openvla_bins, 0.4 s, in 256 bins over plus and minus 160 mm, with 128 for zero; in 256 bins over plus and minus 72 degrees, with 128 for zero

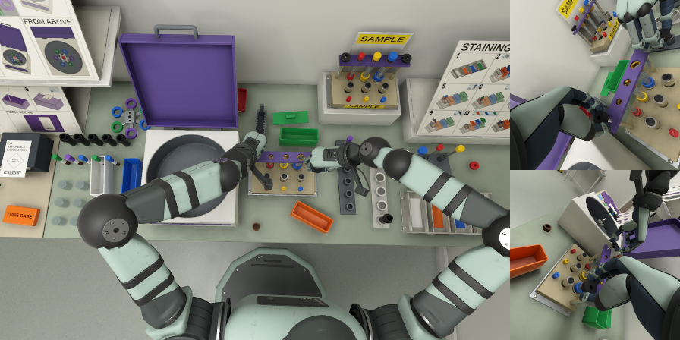R 174 -5 917, 0 24 97, -98 -20 5, 20, tips 13 22 104, 20 54 105, 6 55 105, -8 35 47. L 7 -47 915, 1 25 97, -40 89 -22, 20, tips 13 -22 105, 20 -53 105, 6 -55 106, -8 -35 47. Base. Camera 1036, 0 -25 -97

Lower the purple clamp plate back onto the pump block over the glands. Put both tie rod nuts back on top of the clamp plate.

128 101 121 129 116 77 15 128 128 128 128 128 128 128 128 128 128 128 128 128 128 129 128 128 128 16 128 127 128 128 128 128 128 128 128 128 127 127 128 128 128
